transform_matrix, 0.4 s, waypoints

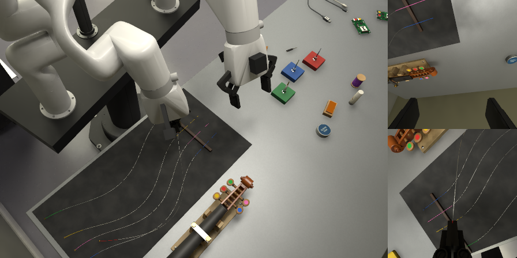R 533 -266 147, 30 6 -95, -69 -67 -25, 0. L 668 -127 234, 45 -21 -87, 42 91 0, 89. Camera 769 -604 890, -22 42 -88, 83 55 5
right matrix: 0.658 -0.693 0.295 0.533 -0.736 -0.675 0.056 -0.266 0.160 -0.254 -0.954 0.147; gripper: 0.000
left matrix: -0.785 0.420 0.455 0.668 0.365 0.907 -0.208 -0.127 -0.500 0.003 -0.866 0.234; gripper: 0.089

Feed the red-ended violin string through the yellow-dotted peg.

right matrix: 0.685 -0.521 0.510 0.556 -0.598 -0.802 -0.016 -0.288 0.417 -0.293 -0.860 0.159
